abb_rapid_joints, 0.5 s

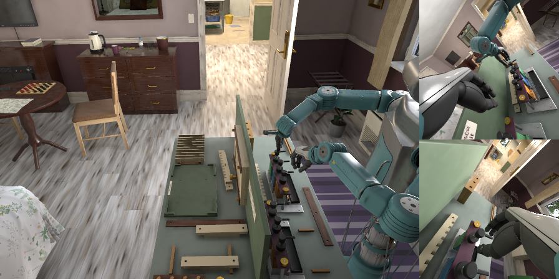R joints 92 8 -101 66 72 -109 144, 532 -142 225, 0 0 -100, 4 -100 0, 36, tips 15 22 125, 21 72 125, 4 73 126. L joints 95 64 -88 124 82 -46 16, 440 152 340, 13 -16 -98, -63 75 -20, 5, tips 15 -37 125, 21 -57 126, 4 -57 125. Torso joints 417. Base. Camera 520 1109 1050, 24 -81 -54, -96 -28 -2
T_ROB_R: MoveAbsJ [91.7,8.0,-101.2,65.8,72.4,-109.3,143.9], vmax, fine, tool0;
T_ROB_R: g_MoveTo 35.5;
T_ROB_R: Set_thumb [15.0,21.9,124.8];
T_ROB_R: Set_index [21.0,72.3,125.3];
T_ROB_R: Set_middle [4.1,72.6,125.6];
T_ROB_L: MoveAbsJ [95.4,63.7,-87.5,124.4,81.8,-45.6,15.6], vmax, fine, tool0;
T_ROB_L: g_MoveTo 4.8;
T_ROB_L: Set_thumb [14.7,-37.0,124.6];
T_ROB_L: Set_index [20.7,-56.7,125.7];
T_ROB_L: Set_middle [4.3,-56.9,125.0];
Set_torso [417.3];
Set_base [0.0,0.0,0.0];

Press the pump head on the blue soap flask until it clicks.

T_ROB_R: MoveAbsJ [105.8,24.7,-115.1,98.8,85.6,-103.3,158.6], vmax, fine, tool0;
T_ROB_R: g_MoveTo 39.9;
T_ROB_R: Set_thumb [15.0,19.6,124.7];
T_ROB_R: Set_index [21.0,74.0,125.2];
T_ROB_R: Set_middle [4.1,74.1,125.6];
T_ROB_L: MoveAbsJ [95.5,63.7,-87.5,124.3,81.8,-45.6,15.6], vmax, fine, tool0;
T_ROB_L: g_MoveTo 4.3;
T_ROB_L: Set_thumb [14.8,-37.1,124.7];
T_ROB_L: Set_middle [4.3,-56.2,125.1];
Set_base [0.0,-0.2,0.0];
